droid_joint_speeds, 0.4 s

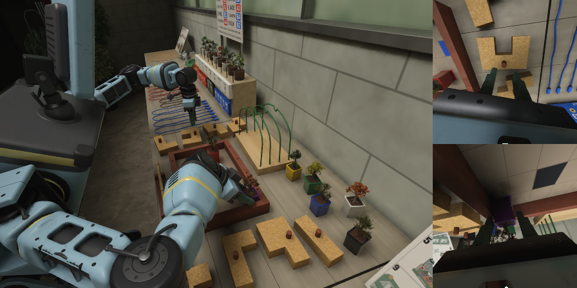R joints 126 47 -101 118 -130 72 -99, 584 -201 66, 65 -1 -76, 1 100 0, 51. L joints 133 50 -95 99 99 -93 28, 529 275 111, 1 -1 -100, 36 93 -1, 34. Torso joints 358. Base. Camera 385 -657 601, 21 80 -56, 95 -30 -8

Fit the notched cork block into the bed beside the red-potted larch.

[0.13, 0.05, 0.01, 0.15, 0.10, 0.09, 0.03, 0.54, -0.05, 0.01, -0.01, 0.04, -0.05, 0.06, 0.02, 0.69, -0.008, 0.000, 0.000, 0.000]
